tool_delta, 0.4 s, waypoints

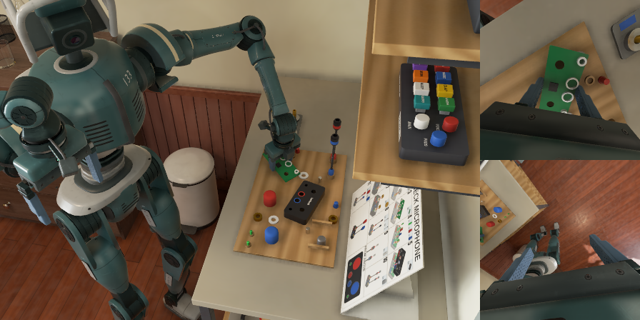R -339 619 567, 0 100 0, -60 0 -80, 110. L 74 1118 1139, -3 97 22, 84 -9 53, 61. Base. Camera 1152, -4 69 72, 100 6 0

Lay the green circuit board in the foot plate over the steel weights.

R500500500 L529541436511499450492 B500500500
